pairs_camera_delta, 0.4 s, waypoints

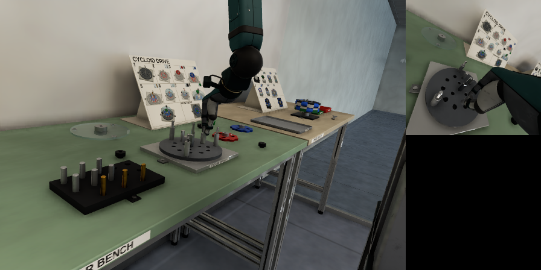R 9 -17 813, -21 94 27, -32 -33 89, 1, tips 16 34 124, 16 56 126, 6 44 64. Base. Camera 297, 12 -95 -27

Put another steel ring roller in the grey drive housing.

position x=+13 y=+5 z=+54 rotation rx=-0.3 ry=+4.2 rz=+1.0 grip=-1 thumb thumb_x=+1 thumb_y=+10 thumb_z=-3 index index_x=+1 index_y=-10 index_z=-4 middle middle_x=+0 middle_y=+0 middle_z=+0 | base forward=+0 left=+0 turn_left=+0.0
